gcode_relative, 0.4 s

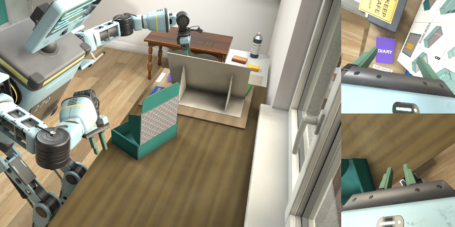R 381 -74 110, 32 -11 -94, -35 -94 -1, 30. L 461 737 192, 22 4 -97, 23 -97 1, 110. Base. Camera 951 -975 1002, -26 79 -56, 93 35 7

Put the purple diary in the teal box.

T2 G91 G1 X-20.3 Y41.3 Z-69.3 A0.3 B1.8 C3.2 S109.7
